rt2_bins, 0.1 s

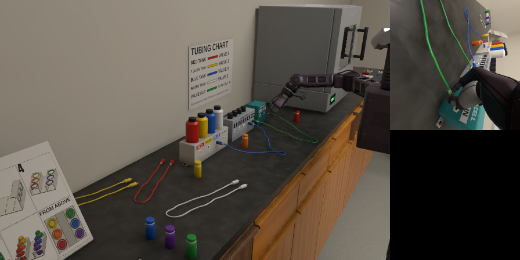R 595 -303 58, 53 -14 -83, -1 99 -17, 2, tips 13 30 104, 13 51 106, 5 38 53, -9 36 47, -19 35 43. Base. Camera -95 1460 653, 52 -78 -35, -83 -56 1

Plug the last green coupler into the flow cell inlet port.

0 128 128 128 128 128 128 255 127 128 128 128 128 128 128 128 128 128 128 128 128 128 128 128 128 128
